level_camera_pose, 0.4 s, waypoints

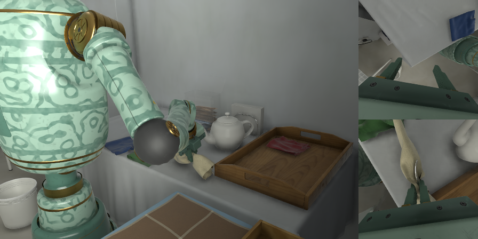R 26 433 902, 14 89 42, 76 -37 53, 9. L -441 211 1388, 1 100 0, 2 0 -100, 81. Base. Camera 495, -1 31 95, 100 5 0
R506608476514589542576463553009 L390553597501600500502500400081 B500500500

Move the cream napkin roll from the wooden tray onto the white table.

R505612474515589542576462553008
